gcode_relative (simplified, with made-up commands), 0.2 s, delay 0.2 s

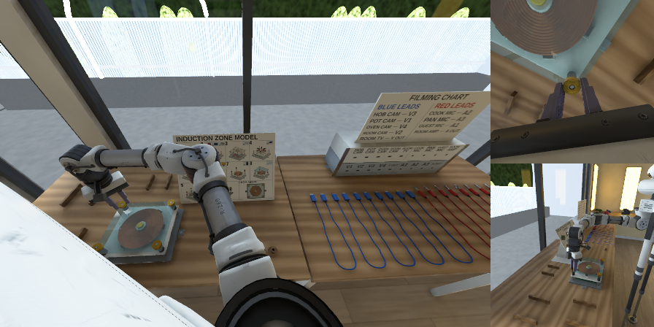R 357 614 101, 0 0 -100, -95 31 0, 27. Base. Camera 245 36 632, 66 32 -68, 44 -90 0

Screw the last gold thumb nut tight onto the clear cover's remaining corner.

G91 G1 X0.0 Y-0.1 Z0.0 A0.3 B0.2 C-24.1 S20.9
